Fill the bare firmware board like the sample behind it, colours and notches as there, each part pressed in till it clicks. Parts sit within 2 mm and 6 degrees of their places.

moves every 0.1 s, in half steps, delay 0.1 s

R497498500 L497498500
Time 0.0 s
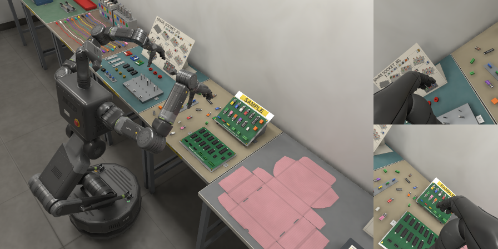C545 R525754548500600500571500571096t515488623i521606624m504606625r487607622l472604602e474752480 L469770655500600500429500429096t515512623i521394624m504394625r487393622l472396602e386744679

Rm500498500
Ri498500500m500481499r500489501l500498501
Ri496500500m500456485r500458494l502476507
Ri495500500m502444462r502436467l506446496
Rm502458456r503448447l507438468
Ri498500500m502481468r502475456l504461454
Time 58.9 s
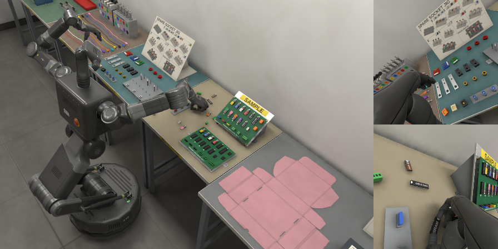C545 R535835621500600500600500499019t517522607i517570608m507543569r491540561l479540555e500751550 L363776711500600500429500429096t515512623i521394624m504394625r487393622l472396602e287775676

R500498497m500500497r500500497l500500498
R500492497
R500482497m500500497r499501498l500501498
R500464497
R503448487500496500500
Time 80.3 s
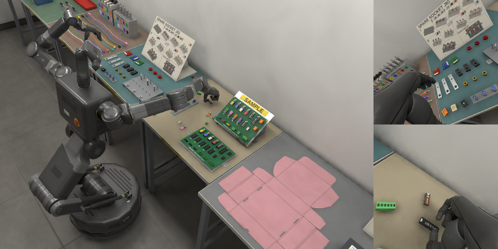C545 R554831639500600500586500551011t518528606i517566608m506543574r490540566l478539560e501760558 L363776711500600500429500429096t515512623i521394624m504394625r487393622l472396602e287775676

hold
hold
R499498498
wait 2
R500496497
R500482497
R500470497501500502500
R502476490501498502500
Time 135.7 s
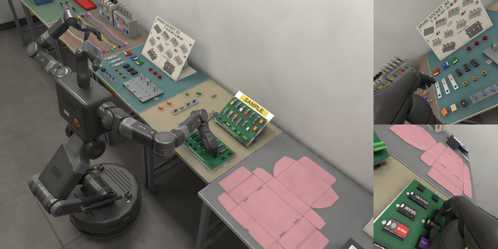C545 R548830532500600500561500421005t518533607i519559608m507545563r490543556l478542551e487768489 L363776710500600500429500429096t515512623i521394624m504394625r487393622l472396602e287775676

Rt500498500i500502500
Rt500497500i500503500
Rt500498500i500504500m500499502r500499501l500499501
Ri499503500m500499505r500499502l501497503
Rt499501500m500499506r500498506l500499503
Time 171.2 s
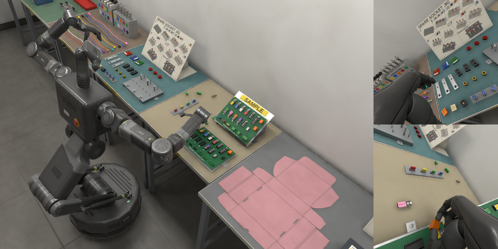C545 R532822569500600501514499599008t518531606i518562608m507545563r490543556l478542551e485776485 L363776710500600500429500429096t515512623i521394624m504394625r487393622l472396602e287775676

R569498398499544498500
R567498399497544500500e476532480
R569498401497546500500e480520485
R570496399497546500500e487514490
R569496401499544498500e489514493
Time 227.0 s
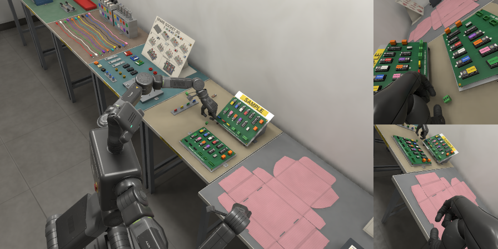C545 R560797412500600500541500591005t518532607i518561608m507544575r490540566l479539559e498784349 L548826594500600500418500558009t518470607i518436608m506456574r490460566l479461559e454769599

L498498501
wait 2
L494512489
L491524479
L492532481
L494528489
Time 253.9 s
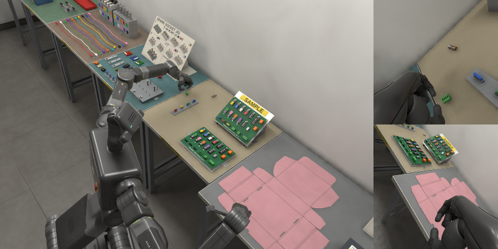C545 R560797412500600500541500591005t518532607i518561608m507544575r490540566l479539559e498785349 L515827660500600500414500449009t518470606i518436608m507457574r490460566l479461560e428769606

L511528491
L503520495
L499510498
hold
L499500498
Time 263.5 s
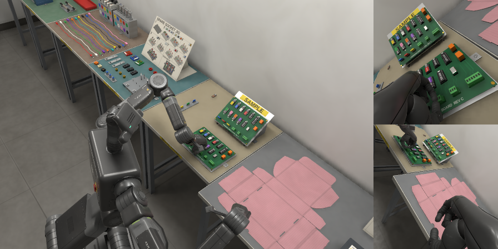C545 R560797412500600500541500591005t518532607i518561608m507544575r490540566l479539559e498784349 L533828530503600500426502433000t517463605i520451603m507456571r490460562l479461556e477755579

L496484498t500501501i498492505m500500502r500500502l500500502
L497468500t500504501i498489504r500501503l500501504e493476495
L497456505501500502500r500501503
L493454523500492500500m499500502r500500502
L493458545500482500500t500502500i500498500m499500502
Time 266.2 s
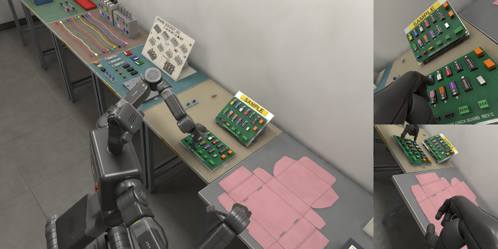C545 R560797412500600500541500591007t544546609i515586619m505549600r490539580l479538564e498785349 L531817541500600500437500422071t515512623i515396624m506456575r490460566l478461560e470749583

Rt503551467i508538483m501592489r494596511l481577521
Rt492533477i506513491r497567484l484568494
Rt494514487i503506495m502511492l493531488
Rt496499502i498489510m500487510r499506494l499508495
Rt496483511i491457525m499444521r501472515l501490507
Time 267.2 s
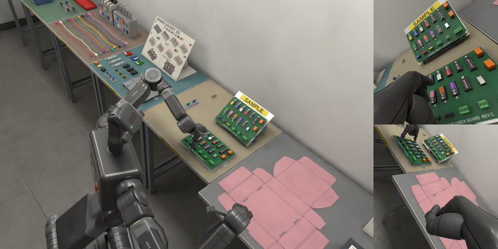C545 R560797412500600500541500591000t535560586i517556627m506546587r489543585l473543584e498785349 L531817541500600500437500422071t515512623i515396624m506456575r490460566l478461560e470749583

Rt494494498i500497499m500499494r500500493l502499494
Rt497497498i500498500l500500496
Ri500496499m500500496
Rt499499499
hold
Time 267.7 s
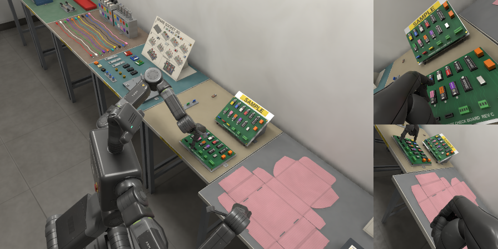C545 R560797412500600500541500591000t522545580i517551625m506544575r490540566l478538561e498785349 L531817541500600500437500422071t515512623i515396624m506456575r490460566l478461560e470749583

Ri500499500
hold
R496498508500498500500 L496498508499498498500t500491501i500504501
R490500529502494499500 L495498525496490495500t500486501i500509501e484498513
R482504554503488497500 L491500549495480491500t500484501i500512501e470502527
R473506581506482498500 L488500574491468486500t500486500i500507499e456508538
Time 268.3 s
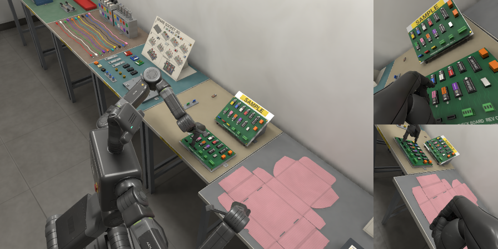C545 R559797415500600501538499592000t521544580i517547624m506544574r490540566l478538560e499786350 L531817544502600498441500419056t516501624i515405627m506456575r490460566l478461560e468749585

R467510602509476498500 L484504595489460480500t499486500
R465510613510474497500 L483504606488456476500t499486500i500505499
R465512616510472497500 L482504608491454476500t500487500i500510500
R462510616510472497500 L483502606493454475500t500490500i500512500e438522538
R462512616512472498500 L483502606495454475500t500492500i500511500e441520532
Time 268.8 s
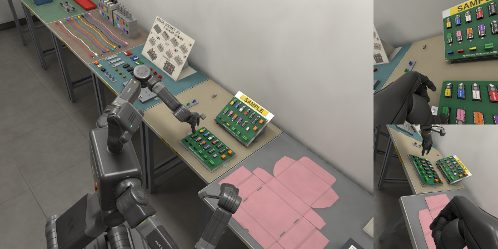C545 R551801442501600509517491598000t521544580i517547624m506544574r490540566l478538560e511797361 L528818568522597494473500404029t515481624i515417626m506456575r490460566l478461560e454755596

R464512614512472498500 L482502605497454474500t500492500i500512500e443520528
R465510616513472500500 L482502605498454476500t500492500i500512500
R464512617513472500500 L484504604500454474500t500492500i500513500
R465510616513474500500 L485502605503454475500t500498499i500504499m500500499
R464514614513474500500 L484504604507454474500t500502500i500502500e474516513
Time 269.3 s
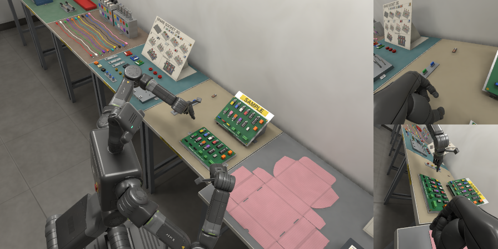C545 R542804472498598519493481598000t521544580i517547624m506544574r490540566l478538560e524808381 L525819595543590505513500401009t515469624i515435626m506456575r490460566l478461560e440760603

R464514614511472501500 L484504601508454475500t500501500i500501500
R465512613511472501500 L485502599511454476500t501495499i501508499r500500499l501500499
R465514613511472501500 L487504595511456478500t500501500i500501500r500500499l501500500
R468512613513474503500 L490502586512460480500t501500500i500501500m500500501r500500501
R467512615511474504500 L491504572510466484500t500495499i500505499m500500499r500500499l500500499e508524501
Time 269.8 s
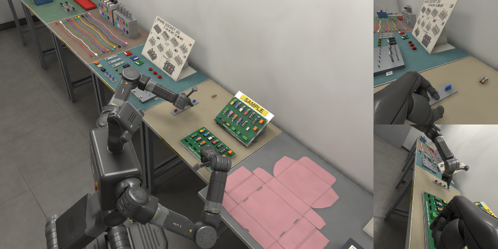C545 R533808502491596526470472591000t521544580i517547624m506544574r490540566l478538560e531814406 L522820622554578532551500414006t515469624i516439625m506456574r490460565l479461559e436765605

R467512612511474504500 L493510549508476488500t500498500i500501500m500500501r500500501l500500501
R467510612511472504500 L494512528507486492500t500497500i500504499m500500499r500499500l500500499
R466512610511474504500 L498506510t500502501i500497501m500500501r500500501l500500501
R468512606511474504500 L498498501502498499500t500501501
R472510592508478504500
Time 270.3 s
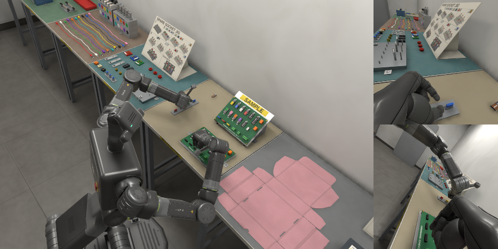C545 R524811531480593531451463579000t521544580i517547624m506544574r490540566l478538560e530815433 L521823633554572544563500423004t515467624i516441625m506456574r490460566l479461559e437770605

R476506576508482504500
R483504555505486503500
R488502536504492502500
R494500518503496500500
hold
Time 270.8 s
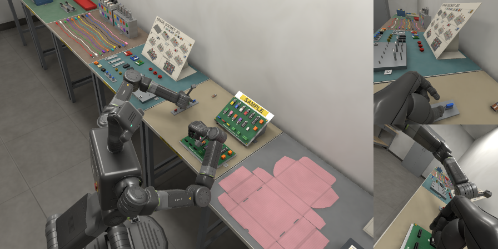C545 R519813548473591532442458570000t521544580i517547624m506544574r490540566l478538560e526812451 L521822633554572544564500423005t515468625i516439626m506456574r490460566l479461560e437770605

hold
R499498496
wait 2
R498498494 L498498494
hold
L499496496
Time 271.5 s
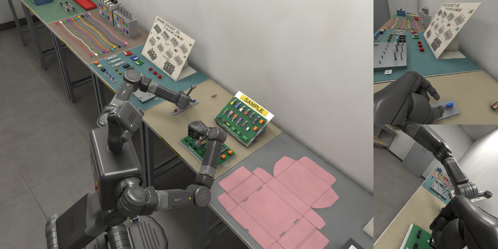C545 R519813548473591533442458570000t521544580i517547624m506544574r490540566l478538560e526812451 L520823632554572544564500423005t515468625i516439626m506456574r490460566l479461560e437770605

hold
hold
L519508513
L535520528
L534526526e531526493
L520524515500500500500
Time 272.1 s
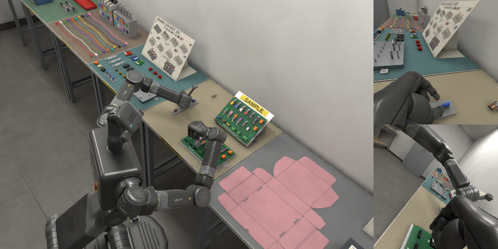C545 R519813548473591533442458570000t521544580i517547624m506544574r490540566l478538560e526812451 L525825636554572544564500423005t515468625i516439626m506456574r490460566l479461560e442772604

L507516505
L500508500
hold
hold
L499500498t500496500i500503500
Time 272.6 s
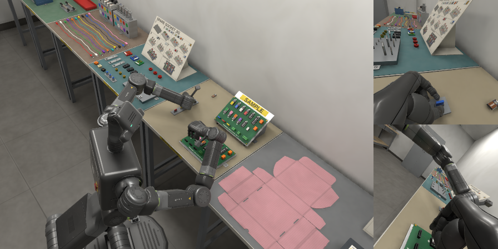C545 R519813547473591533442458570000t521544580i517547624m506544574r490540566l478538560e526812451 L527829638554572544564500423005t515468625i516439626m506456574r490460566l479461560e443774604

Lt500494500i500505500
Lt500494500i500506500
Lt500495500i501506500
Lt500495500i501506500
Lt500497499i501504499
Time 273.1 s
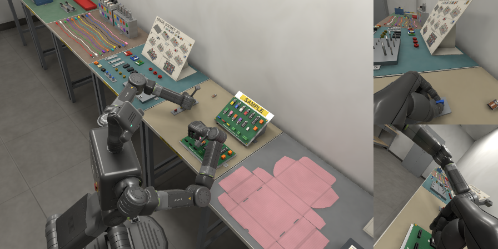C545 R519813547473591533442458570000t521544580i517547624m506544574r490540566l478538560e526812451 L527829638553572544564500423000t515462625i516444626m506456574r490460566l479461560e443774604

Lt501493497i501507497m500500498r500500499l500500498
Lt501488495i502511495m500500497r500500497l501500497
Lm500500497
Lt501487496m500500497r500500497l501499497
Lt501488496i501511496m500500497r500500497
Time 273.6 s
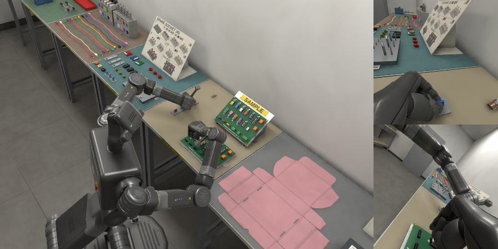C545 R519813548473591533442458570000t521544580i517547624m506544574r490540566l478538560e526812451 L527829638553572544564500423000t515461624i517446625m506456572r490460563l479461557e443774604

Lt501490497i501509497m500500497l501500498
Lt501492497i501508497m500500497r500500497l500500498
Lt501495498i501505498m500500497l500500498
L499494498m500500497r500499499
L499486498t500495499i500504499m500500499r500498500l500499500
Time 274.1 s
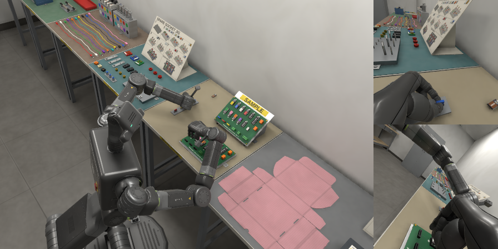C545 R519813548473591533442458570000t521544580i517547624m506544574r490540566l478538560e526812451 L527829638553572544564500423000t515461624i517446625m506456567r490460559l479460554e443774604

L498472494500502500500
L498456488500504500500m500500501l500500501
L493450469500514500500m500500502r500500501
L488458440500530500500
L482474417500544500500
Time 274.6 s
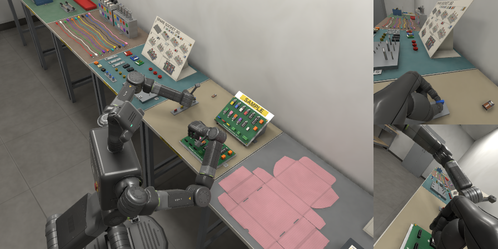C545 R519813548473591533442458570000t521544580i517547624m506544574r490540566l478538560e526812451 L527822635555572542560500420000t515461625i516445626m506456567r490458559l478460554e440772604

L480486403500552500500e435496512
L481494397500556500500t501494498i501507498m500500499e434500510
L484498397500556500500t501493498r499500499l500500499e441504507
L482500399500556500500i501508497m500500498r499499498l500499499e440510505
L483496400499556498500t502491497i502509497m500499498l500499498e444508501
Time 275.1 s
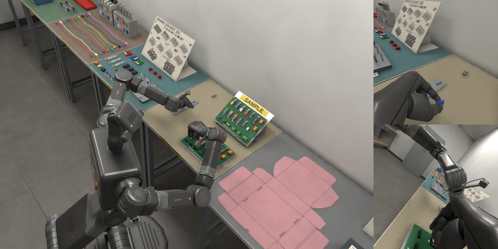C545 R519813547473591533442458570000t521544580i517547624m506544574r490540566l478538560e526812451 L522819608568572511516500401000t515461624i516445626m506456567r490459560l478460554e422772607

L481498397499556498500t501492497i501508497m500499498r500499498
L484496397500554500500t502491497m500499498
L485498399500554500500t501492497
L486498398500556500500
L485498399500556500500t501491497i501509497m500500499r500499499l500499499
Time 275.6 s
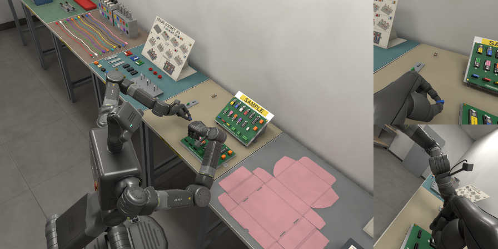C545 R519813548473591533442458570000t521544580i517547624m506544574r490540566l478538560e526812451 L519819584567572481472500404000t515461624i516446626m506455565r490458558l478459552e413774607

L486498400500554500500
L487498410500550500500m500500499
L489502419498544501500t501493498i501507498r500500499
L492506439499532498500t501492497i501508497
L494514458499522498500t501494499i501506498m500501500r500501500l501501500e506498501
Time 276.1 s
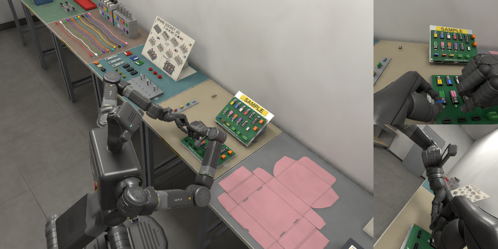C545 R519813547473591533442458570000t521544580i517547624m506544574r490540566l478538560e526812451 L515820557550572452431500427000t515461624i516445626m506455564r490457556l478458551e410775607

L495516478500512500500t501496499i501504498m500501502r500501502l501501501e507494499
L498508491t501495499m500501503r500501503l501501502e503498500
Ll501501502
Lm500500502l500501502
hold
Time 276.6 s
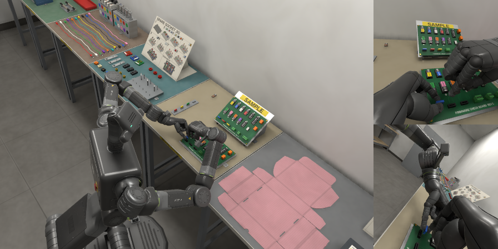C545 R519813548473591533442458570000t521544580i517547624m506544574r490540566l478538560e526813451 L515822553547572449426500433000t516461625i516445625m506456566r490458559l479459553e411775607

R499498498 L497498497
R495510504 L495500497500498500500
R490522510 L492502496500496500500
R487526513e495506504 L493504498500496500500
R489524512 L497506497
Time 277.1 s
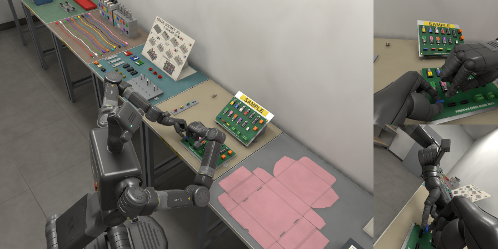C545 R518817549473591532442458570000t521544580i517547624m506544574r490540566l478538560e525814452 L514823553547572449427500432000t516461624i516445625m506456567r490458559l478460554e411775607

R494520505e502498496
R497516503e503496495 L500502497
R499512498
R499512498 L499500498
R497516497 L499500498
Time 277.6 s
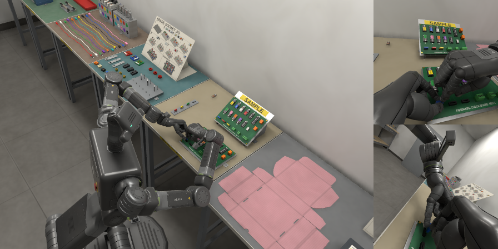C545 R517821551473591533442457570000t521544580i517547624m506544574r490540566l478538560e525814451 L514824553548572450427500431000t516461625i516445625m506456567r490458559l478460554e411775607

R499524498 L499502498
R499534498i500502501 L499502498
R499542498 L499502498
R499542498
L502498499i501508498
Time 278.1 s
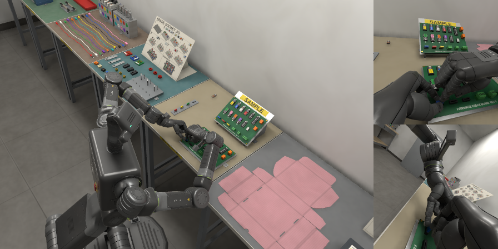C545 R517823551473590535443456569000t521544580i517549625m506544574r490540566l478538560e525815451 L513825553548572450427500431000t516460624i516443626m506456567r490458559l478460554e411775607

Lt501495498i501509498
Ri500499500 Lt501494498i501510497m500500499r500500499l501499499
Lt501493498i502510497m500500498r500499498l501499498
R496528501i500498499 Lt501496499i501505498m500500499r500500499l500500499
R496514501i500499500 Lt500499500i500499500m500500501r500500501l500501501
R499498496 L498494501t500501500
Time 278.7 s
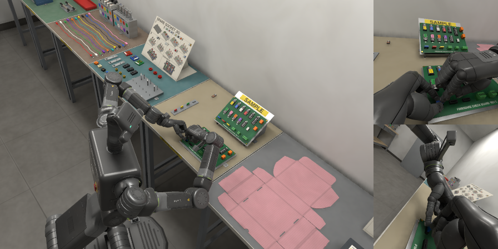C545 R517823551473590534443456569000t521544580i517548624m506544574r490540566l478538560e525815451 L513825553548572450427500431000t516461624i516444626m506456566r490458558l478460553e411776607

R506486488i500501500 L492486506t500502500i500498500l500500501
R514474479i500499500 L491478515500494500500t500502500i500498500
R519468472i500501500 L497474525501486502500t500503500i499496500
R522468467 L502478544501474502500t500505500i499495500m500500502r500500502l500500502
R527468463 L507486569503458503500i499497500r500502503
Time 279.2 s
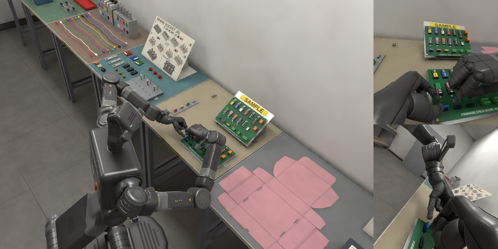C545 R521818546473591533442458570000t521544580i517547624m506544574r490540566l478538560e527813448 L513821560552572454434500425002t516465625i515440626m506456568r490458560l478460554e407775606

R525470464i500499500 L508494586503446503500m500500502r500501504l500500503
R520476471i500498500 L507498595503438503500t499501500m500500502r500502503
R513486481i500499500 L499498594503434503500m500500502r500500502
R505492491i500501500 L489498591504432505500m500500502r500500502l501500501e538486503
L476498584502428506500m500500502r500500502
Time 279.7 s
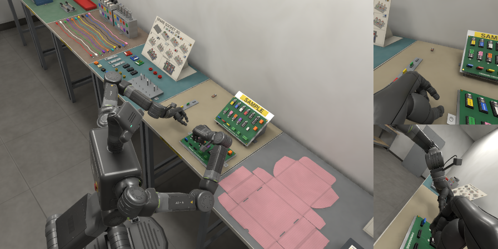C545 R526813540473591533442458570000t521544580i517547624m506544574r490540566l478538560e529811445 L514820582565574483476499403006t515468625i515438626m507456571r490460564l478460557e411775607

L463496579502426506500l500500501
Ri500502501 L449498570499426506500m500500502l500501501
Ri500502501 L438498560499426506500
L434500549499432506500m500501501
L441498538499442506500m500501501l501500501e517494499
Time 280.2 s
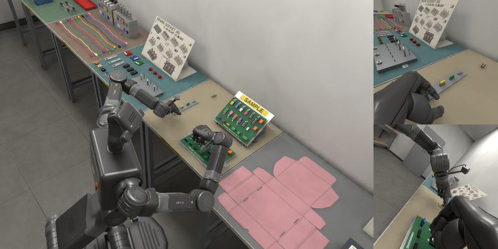C545 R526813540473591533442458570000t521544580i518547624m506544574r490540566l478538560e530811445 L502820602559577524538499408006t515468625i515438626m507456574r490460566l478461559e418773607

L450502528500456503500e507500499
L467508516500470503500e501524502
L479512509500482503500e503532500
L490506503e500518500
hold
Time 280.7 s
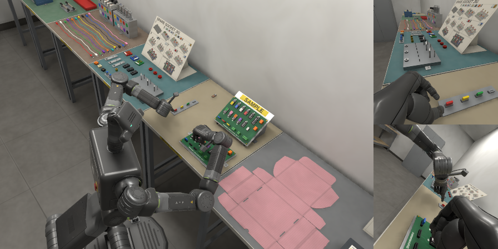C545 R526813540473591533442458570000t521544580i518548625m506544574r490540566l478538560e529811445 L492822609547579539564500423005t515468625i515438626m507457574r490460566l479461560e420776607

hold
hold
L516510513
L533522528
L530528527
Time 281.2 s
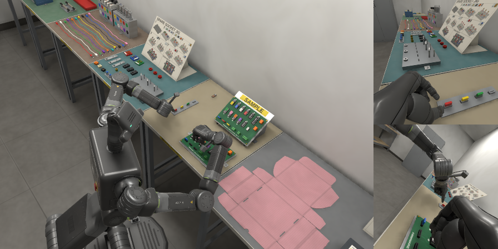C545 R525813540473591533442458570000t521544580i518548625m506544574r490540566l478538560e529811445 L494824611547579539564500423005t515468625i515438626m507457574r490460566l479461560e421777607

L518524516
L507516505
L502508499
L497502497
hold
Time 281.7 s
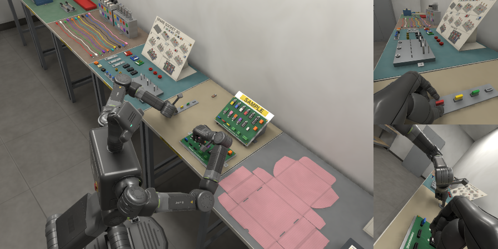C545 R525813540473591533442458570000t521544580i518548625m506544574r490540566l478538560e529811444 L498829614547579539564500423005t515468625i515438626m507457574r490460566l479461560e423778607

hold
Lt500494500i501507500
hold
Lt500494500i501508500
Lt500494500i501507499
Lt500498499i500504499
